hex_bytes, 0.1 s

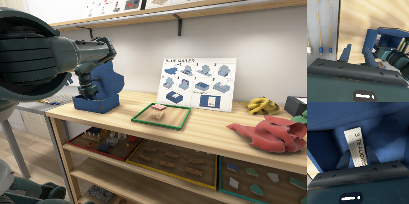R -384 305 846, 6 99 12, 92 -1 -39, 49. L -545 182 922, 40 91 1, 85 -37 -38, 40. Base. Camera 321, -1 34 94, 100 3 0

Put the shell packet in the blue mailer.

8198007458008008008D7800800800800800800A3D800800800
